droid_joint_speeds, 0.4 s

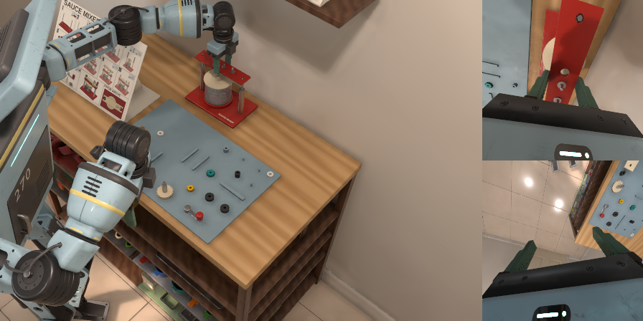R joints 111 25 -68 94 -76 115 -106, 418 -112 398, 0 1 -100, 0 100 1, 110. L joints 97 60 -88 43 89 -90 -47, 491 637 180, 0 0 -100, 51 86 0, 50. Torso joints 512. Base. Camera 710 -813 1450, -6 63 -77, 99 15 5

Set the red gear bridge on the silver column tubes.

[0.00, 0.00, 0.00, 0.00, 0.00, 0.00, 0.00, 0.00, -0.07, 0.00, 0.01, 0.01, 0.01, 0.06, 0.01, 0.63, 0.000, 0.000, 0.000, 0.000]
